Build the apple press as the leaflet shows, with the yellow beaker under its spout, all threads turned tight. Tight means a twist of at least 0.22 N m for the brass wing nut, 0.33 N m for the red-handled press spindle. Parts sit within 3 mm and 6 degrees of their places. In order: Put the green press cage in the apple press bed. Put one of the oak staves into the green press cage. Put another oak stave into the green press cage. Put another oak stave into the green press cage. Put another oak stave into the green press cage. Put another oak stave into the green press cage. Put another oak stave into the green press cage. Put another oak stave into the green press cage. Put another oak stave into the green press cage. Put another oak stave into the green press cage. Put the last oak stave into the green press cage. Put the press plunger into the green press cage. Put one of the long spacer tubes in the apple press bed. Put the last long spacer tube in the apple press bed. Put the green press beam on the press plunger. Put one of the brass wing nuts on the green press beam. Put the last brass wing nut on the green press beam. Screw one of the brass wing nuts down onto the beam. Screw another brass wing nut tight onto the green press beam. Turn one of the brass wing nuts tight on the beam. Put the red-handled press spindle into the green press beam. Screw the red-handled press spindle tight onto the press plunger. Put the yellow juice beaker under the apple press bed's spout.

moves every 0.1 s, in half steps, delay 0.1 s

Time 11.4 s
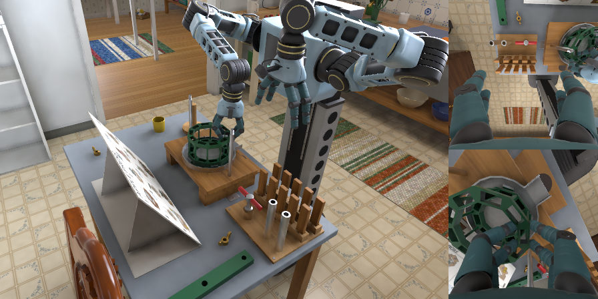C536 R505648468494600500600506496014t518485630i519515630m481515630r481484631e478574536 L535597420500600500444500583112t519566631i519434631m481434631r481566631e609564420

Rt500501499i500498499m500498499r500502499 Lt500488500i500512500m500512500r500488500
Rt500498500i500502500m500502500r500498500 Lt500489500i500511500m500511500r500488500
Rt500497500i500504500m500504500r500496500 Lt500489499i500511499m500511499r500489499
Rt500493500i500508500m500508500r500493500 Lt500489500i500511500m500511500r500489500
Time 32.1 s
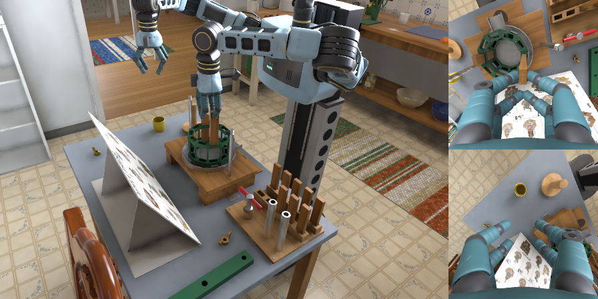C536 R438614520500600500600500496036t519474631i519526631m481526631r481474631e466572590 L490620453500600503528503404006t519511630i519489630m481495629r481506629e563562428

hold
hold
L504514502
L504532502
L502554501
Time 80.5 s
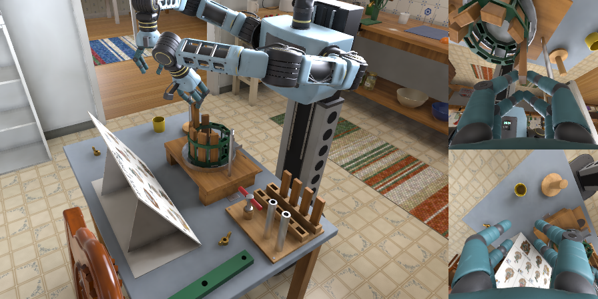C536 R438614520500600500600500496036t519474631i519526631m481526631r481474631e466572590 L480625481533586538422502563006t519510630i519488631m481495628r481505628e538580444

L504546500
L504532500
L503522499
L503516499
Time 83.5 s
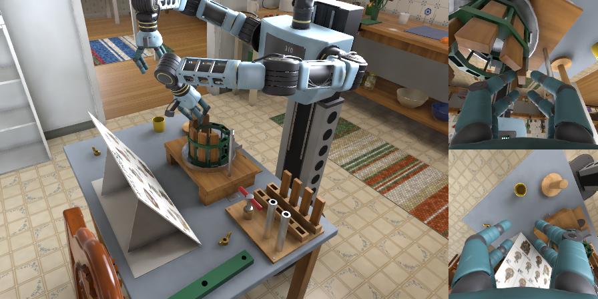C536 R438614520500600500600500496036t519474631i519526631m481526631r481474631e466572590 L480638481533586538422502563022t519519631i519481631m481485630r481516630e537585443

L503496499m500495501
L503474499m500498500
L511452497499496502500m500500501
L548444482493480505500m500501500r500501500
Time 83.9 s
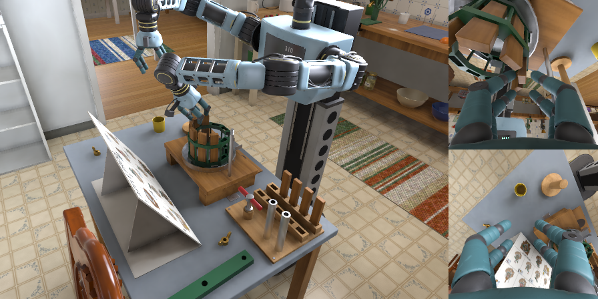C536 R438615520500600500600500496036t519474631i519526631m481526631r481474631e466572590 L480637481533586538422502563022t519519631i519481631m481480631r481518631e537585443

L592452467485460510500
L633478448479442514500
L658502436476430515500e683450370
L666522429474426511500e694464392
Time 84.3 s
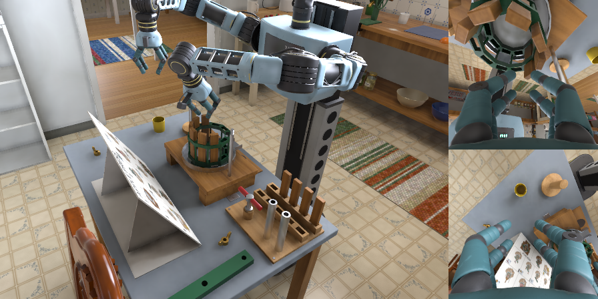C536 R437615520500600500600500496036t519474631i519526631m481526631r481474631e466572590 L490630477523590536413502549022t519519631i519481631m481481631r481519631e550578431

L666534424473424508500e697480418
L660540419472422506500
L652542412470422502500
L645544404469422499500
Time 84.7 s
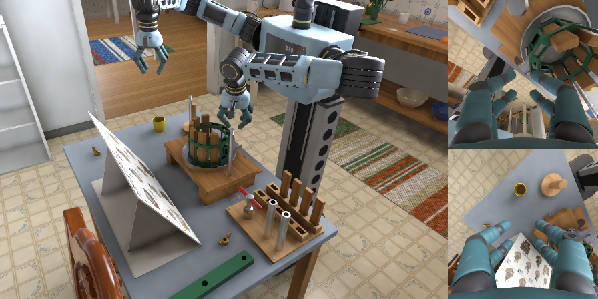C536 R438614520500600500600500496036t519474631i519526631m481526631r481474631e466572590 L514635465504596528401501511022t519519631i519481631m481481631r481519631e580573416

L639546399469422495500
L632546391468424492500
L623548390470426489500
L597560409476440490500
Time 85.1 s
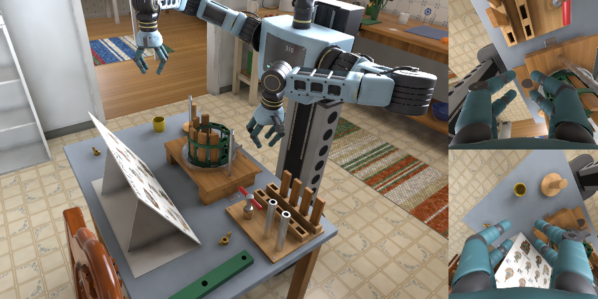C536 R438614520500600500600500496036t519474631i519526631m481526631r481474631e466572590 L535642449496599512404500470022t519519631i519481631m481481631r481519631e608581413

L567574436482458491500
L539578464490476493500
L520572483494488495500
L510550494
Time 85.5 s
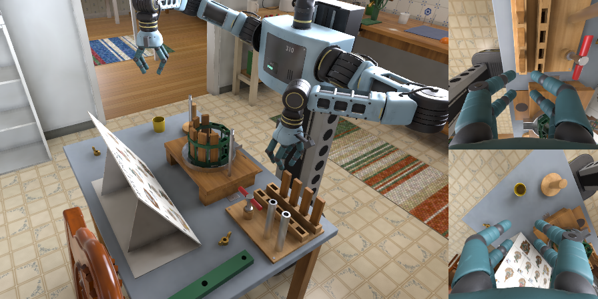C536 R438614520500600500600500496036t519474631i519526631m481526631r481474631e466572590 L548652437499600502416500446022t519519631i519481631m481481631r481519631e622592416

hold
hold
hold
hold
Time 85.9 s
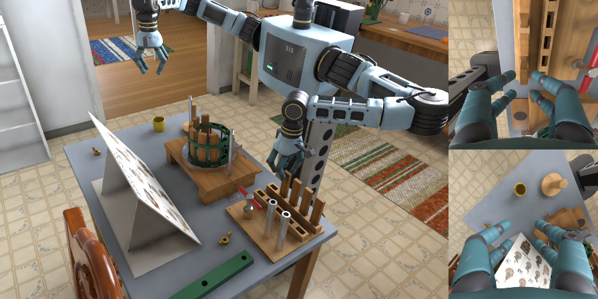C536 R438614520500600500600500496036t519474631i519526631m481526631r481474631e466572590 L549658436500600500417500444022t519519631i519481631m481481631r481519631e622593416

hold
hold
hold
L498498504
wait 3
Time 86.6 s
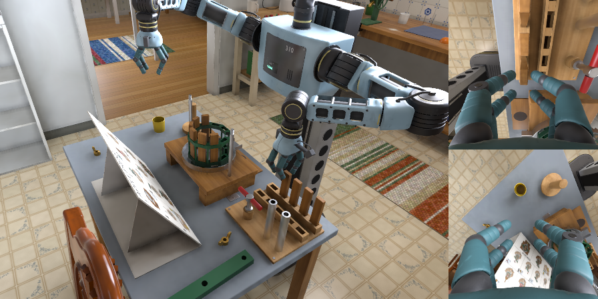C536 R438614520500600500600500496036t519474631i519526631m481526631r481474631e466572590 L548658436500600500417500444022t519519631i519481631m481481631r481519631e621593416

hold
Lt500496500i500505500m500505500r500495500
hold
Lt500496500
Lt500496500i500505500m500505500r500495500
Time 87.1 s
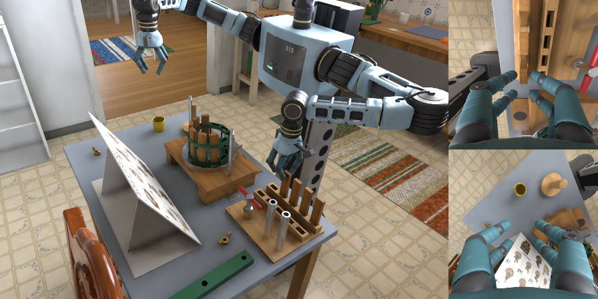C536 R438614520500600500600500496036t519474631i519526631m481526631r481474631e466572590 L548658437500600500417500444016t519516631i519484631m481484631r481516631e621592416

Lt500496500i500505500m500505500r500495500
Lt500496500r500495500
Lt500496498i500507497m500506497r500494497
Lt500488493i500520489m500518490r500482490
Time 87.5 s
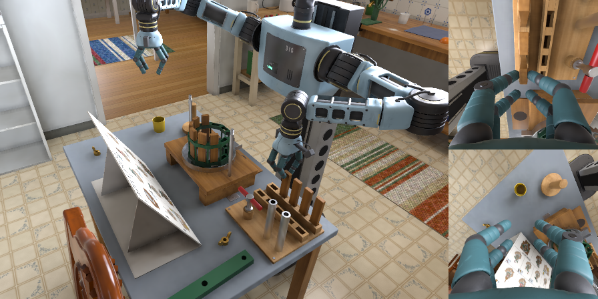C536 R438614520500600500600500496036t519474631i519526631m481526631r481474631e466572590 L548658437500600500417500444009t519513631i519487631m481489631r481511631e621592416

L502494501t500481489i500530481m500527483r500473483
L502458501t500483491i500527484m500521487r500479487
L502416501t500481491i500528483m500522486r500478486
L501376503t500480490i500530481m500524485r500476485
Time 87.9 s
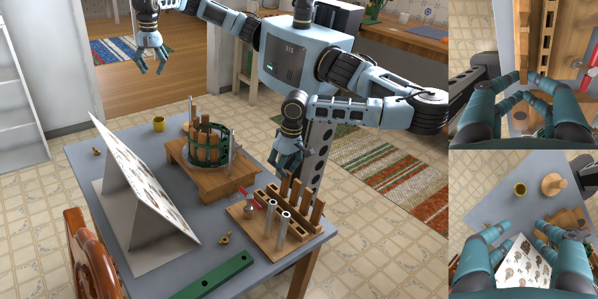C536 R438614520500600500600500496036t519474631i519526631m481526631r481474631e466572590 L548657436500600500417500444006t519511629i519489630m481495628r481505628e622592416

L498352504500502500500r500476484
L481346515500516500500
L459352531500536500500
L426374551501566498500
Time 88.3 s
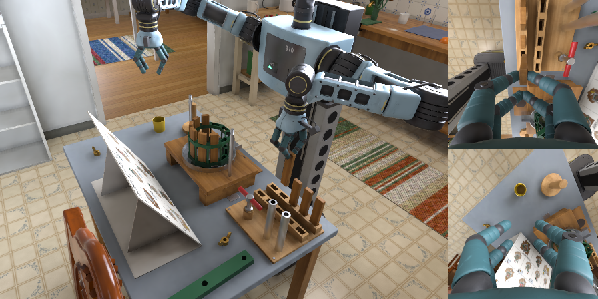C536 R438614520500600500600500496036t519474631i519526631m481526631r481474631e466572590 L548637437500600500416500445005t519511629i519489630m481495628r481505628e621589416

L397398572501590498500
L376418586501606498500t500481491m500523485r500477485
L365428594501614498500
L361432597501618498500
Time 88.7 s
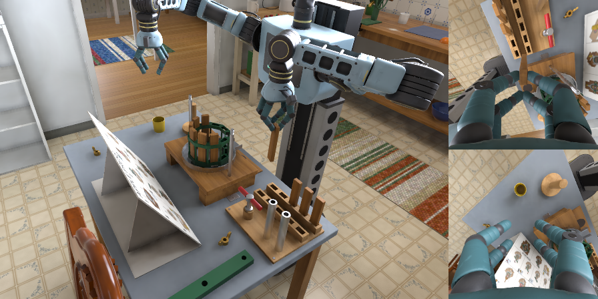C536 R438614520500600500600500496036t519474631i519526631m481526631r481474631e466572590 L534619445501600500402501481005t519511629i519489630m481495628r481505628e603574414

L365438594500616500500e335442552
L381470585502604501500i500529482e360466551
L404508572502584501500
L437540548502556501500t500482491m500522486r500478486
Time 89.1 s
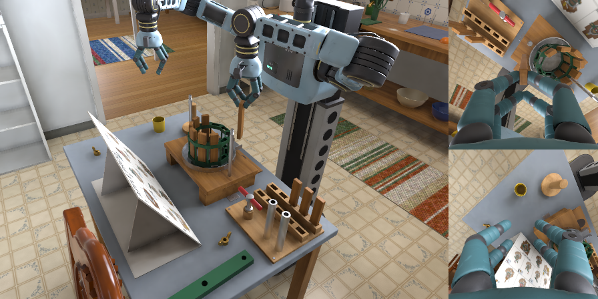C536 R438614520500600500600500496036t519474631i519526631m481526631r481474631e466572590 L514610458502600499408503540006t519511630i519489630m481495628r481505628e578564420

L466552525501532503500
L487542511
L500526504
hold
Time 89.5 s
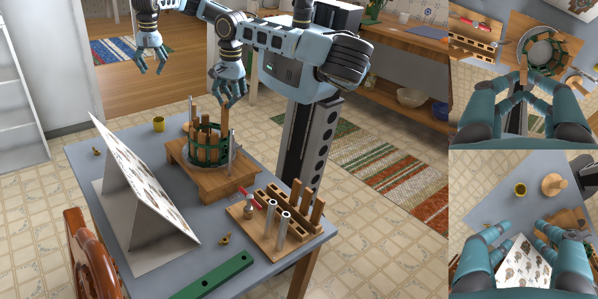C536 R438615520500600500600500496036t519474631i519526631m481526631r481474631e466572590 L505616464502600499421502561006t519511630i519489630m481495628r481505628e569566423

hold
hold
hold
hold
hold
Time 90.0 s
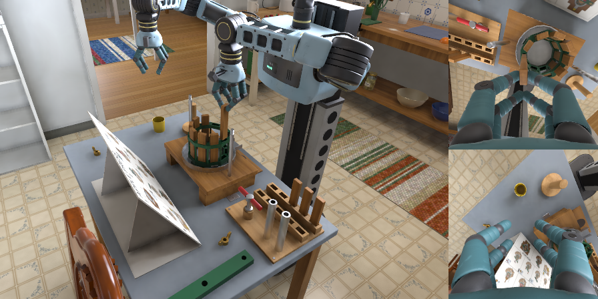C536 R438614520500600500600500496036t519474631i519526631m481526631r481474631e466572590 L505618464501600499421502561006t519511630i519489630m481495628r481505628e569566423

hold
L503500499
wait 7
L504502500500498500500
L504506500
L503510499
L502512501
L502514501
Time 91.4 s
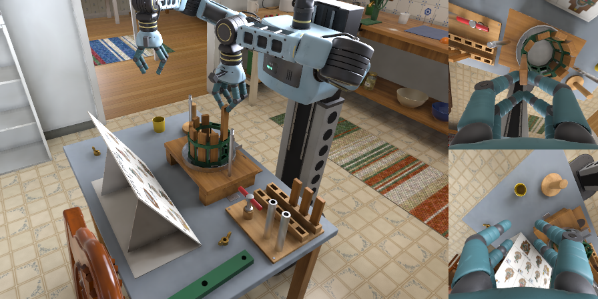C536 R438614520500600500600500496036t519474631i519526631m481526631r481474631e466572590 L506618464501600499421502561006t519511630i519489630m481495628r481505628e569567422

L502514501
hold
hold
hold
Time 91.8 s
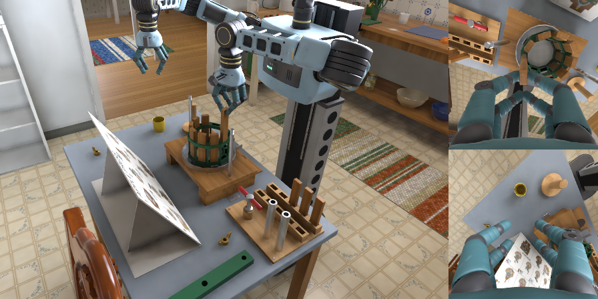C536 R438614520500600500600500496036t519474631i519526631m481526631r481474631e466572590 L505621464502600499421502561006t519511630i519489630m481495628r481505628e569568422

hold
L503516499
L503532499
L504554500
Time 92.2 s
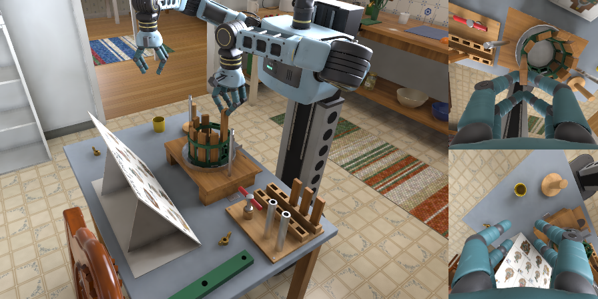C536 R438614520500600500600500496036t519474631i519526631m481526631r481474631e466572590 L505622464501600499421502561006t519511630i519489630m481495628r481505628e569568422

L504566502
L502570501
L502566501
L502556501
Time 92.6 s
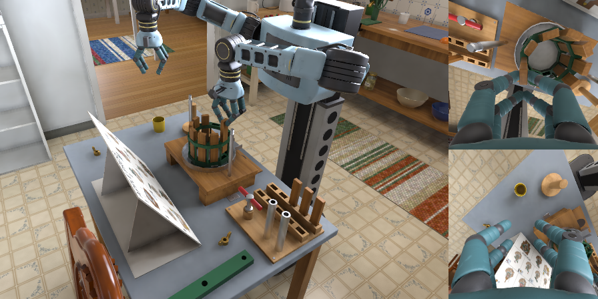C536 R438614520500600500600500496036t519474631i519526631m481526631r481474631e466572590 L505632464502600499421502561006t519511630i519489630m481495628r481505628e568571421

L504544502e494512499
L503534499
L503526499
hold
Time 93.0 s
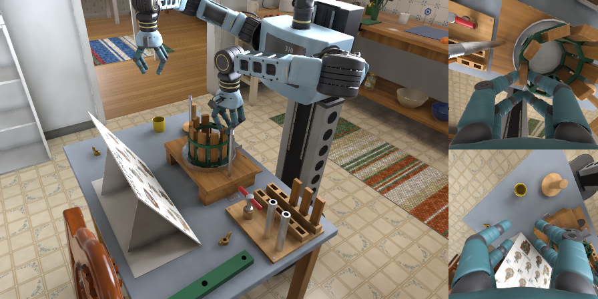C536 R438614520500600500600500496036t519474631i519526631m481526631r481474631e466572590 L505639464502600499421502561006t519511630i519489630m481495628r481505628e567574420

hold
L502502501
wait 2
Lt500491496i500516492m500512494r500488494
Lt500501500i500500501m500501500r500501500
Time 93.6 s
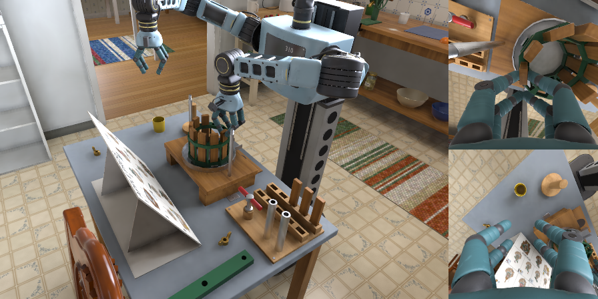C536 R438614520500600500600500496036t519474631i519526631m481526631r481474631e466572590 L505640464501600499421502561006t519511630i519489630m481495628r481505628e567574420

Lt500502500i500498500m500498500r500502500
Lt500504500i500496500m500496500r500504500
Li500496500m500496500r500503500
Lt500503500i500497500
Li500497500m500494501r500506501
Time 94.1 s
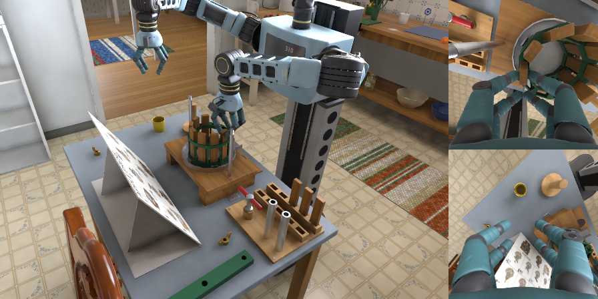C536 R438614520500600500600500496036t519474631i519526631m481526631r481474631e466572590 L505640464501600499421502561013t519515630i519486631m481491628r481509628e567575420

Lt500502501i500497500m500493502r500507502
Lt500502501i500497500m500493502r500507502
Lm500494502r500505502
L503486499r500504501
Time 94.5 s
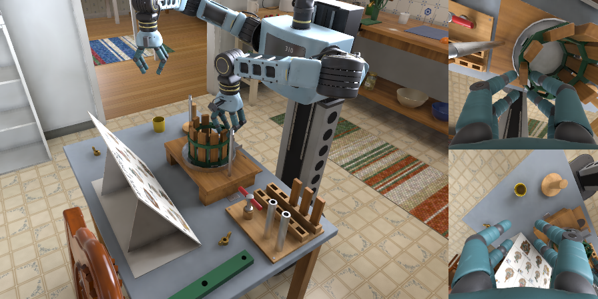C536 R438614520500600500600500496036t519474631i519526631m481526631r481474631e466572590 L505640464501600499421502561019t519518630i519483631m481485630r481515630e567575420

L503462499
L523446499500490500500
L559442495500472500500
L599462479500448500500t500501500
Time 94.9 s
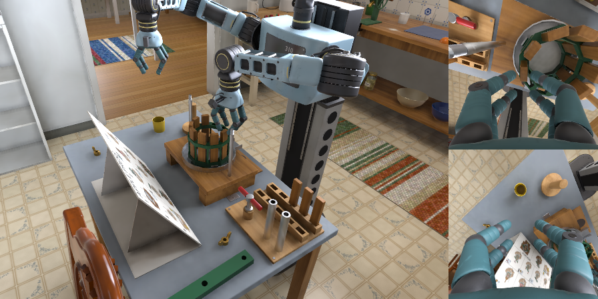C536 R438614520500600500600500496036t519474631i519526631m481526631r481474631e466572590 L506636464501600499420502560021t519518631i519481631m481482631r481519631e568573420

L626492458500428500500
L637522432500414500500
L634540412502408501500e667550465
L626548397502404501500
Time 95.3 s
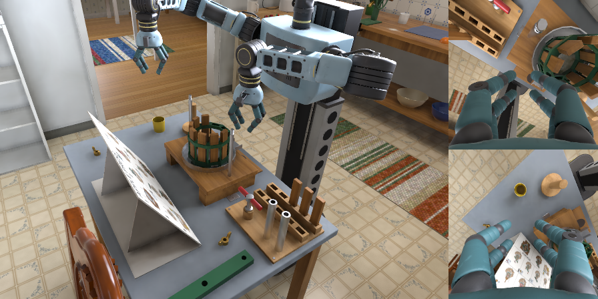C536 R438614520500600500600500496036t519474631i519526631m481526631r481474631e466572590 L522633458501600499405501532022t519519631i519481631m481482631r481519631e584573415

L618550386500404500500
L616552382501402498500
L617552380499402497500
L603560398499414497500
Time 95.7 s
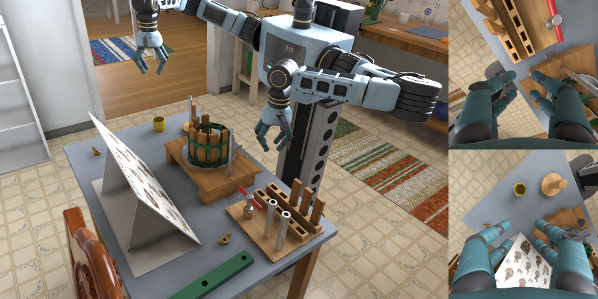C536 R438614520500600500600500496036t519474631i519526631m481526631r481474631e466572590 L540640442499600501402499483022t519519631i519481631m481482631r481519631e612585413

L577572425498438499500
L550578456496462498500
L525576477496480498500
L511560492
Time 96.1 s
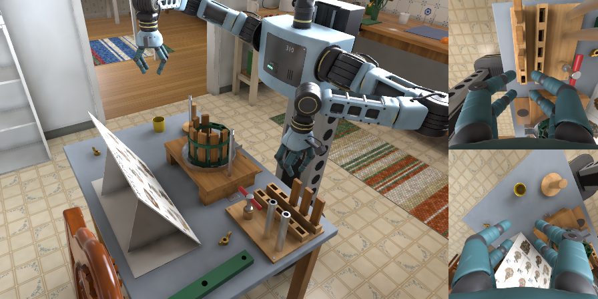C536 R438614520500600500600500496036t519474631i519526631m481526631r481474631e466572590 L553650428499600501415500447022t519519631i519481631m481482631r481519631e630596420

L505536498
hold
L504506502500500500500
hold
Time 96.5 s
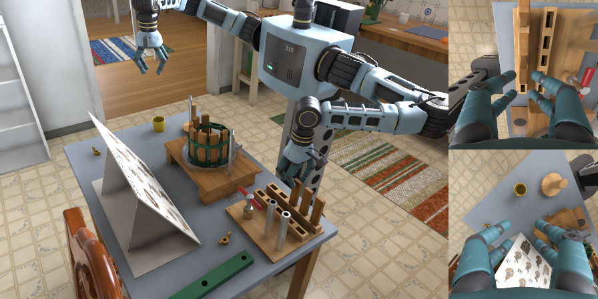C536 R438614520500600500600500496036t519474631i519526631m481526631r481474631e466572590 L555658427500600500417500444022t519519631i519481631m481481631r481519631e631597421

hold
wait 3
L499498502
hold
hold
